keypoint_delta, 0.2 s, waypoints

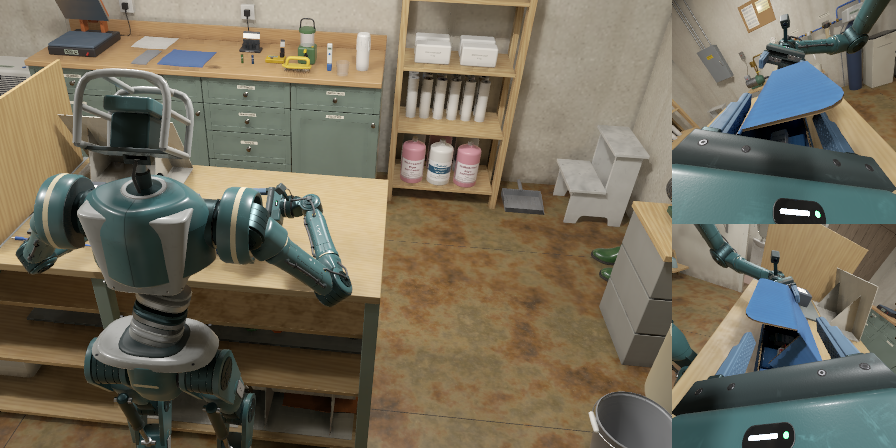R -249 977 1545, -98 13 18, 8 -54 84, 86. L -410 1005 1559, 100 -2 -6, -4 55 -83, 87. Base. Camera 1156, 2 56 83, 100 -3 0

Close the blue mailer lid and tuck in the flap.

R483428492525550531519570517 L499501500501496504500502497 B500500500
